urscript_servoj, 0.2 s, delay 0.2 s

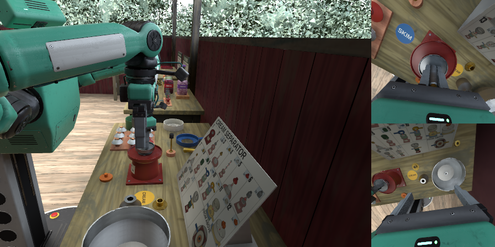R joints 147 66 -124 117 -63 98 -134, 446 -362 319, 0 -1 -100, 0 -100 1, 110. L joints 108 10 -104 109 103 -74 121, 440 -60 134, 0 0 -100, 44 -90 0, 17. Torso joints 498. Base. Camera 474 -854 537, 15 92 -37, 99 -13 6
servoj([2.5676, 1.1532, -2.1667, 2.0419, -1.1041, 1.7158, -2.3370]) # right
rq_move(0) # right
servoj([1.8775, 0.1684, -1.8213, 1.9033, 1.8009, -1.2957, 2.1197]) # left
rq_move(216) # left
set_torso([0.498])
set_base([0.000, 0.000, 0.0000])

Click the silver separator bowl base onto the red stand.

servoj([1.8589, 0.1635, -1.8380, 1.9039, 1.7771, -1.2810, 2.1266]) # left
rq_move(255) # left
set_base([0.000, 0.000, -0.0005])
